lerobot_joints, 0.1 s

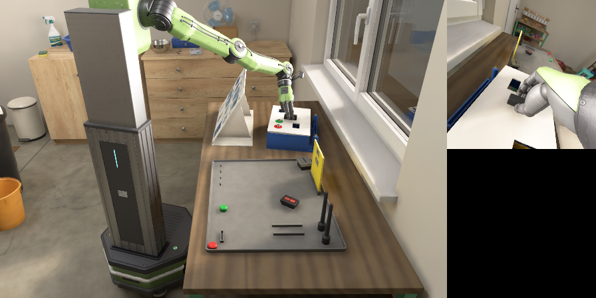R joints 37 45 18 -90 140, 290 -675 113, -4 -21 -98, -99 -8 6, 13, tips 15 32 125, 23 60 126, 6 60 125, -10 43 56. Torso joints 826. Base. Camera -1288 -872 825, 82 28 -49, 31 -95 -2
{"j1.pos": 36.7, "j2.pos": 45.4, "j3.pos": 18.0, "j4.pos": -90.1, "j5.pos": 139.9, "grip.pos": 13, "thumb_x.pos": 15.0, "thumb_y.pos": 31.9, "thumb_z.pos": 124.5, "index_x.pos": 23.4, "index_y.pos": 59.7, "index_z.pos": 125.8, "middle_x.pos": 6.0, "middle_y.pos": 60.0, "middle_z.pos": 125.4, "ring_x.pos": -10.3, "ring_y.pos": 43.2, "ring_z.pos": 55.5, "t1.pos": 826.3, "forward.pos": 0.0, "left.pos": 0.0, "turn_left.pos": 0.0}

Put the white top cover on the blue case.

{"j1.pos": 36.3, "j2.pos": 45.3, "j3.pos": 18.1, "j4.pos": -89.3, "j5.pos": 140.6, "grip.pos": 0, "thumb_x.pos": 17.2, "thumb_y.pos": 50.1, "thumb_z.pos": 118.4, "index_x.pos": 21.9, "index_y.pos": 50.2, "index_z.pos": 122.6, "middle_x.pos": 5.9, "middle_y.pos": 53.0, "middle_z.pos": 122.5, "ring_x.pos": -10.3, "ring_y.pos": 42.8, "ring_z.pos": 55.9, "t1.pos": 826.3, "forward.pos": 0.0, "left.pos": 0.0, "turn_left.pos": 0.0}
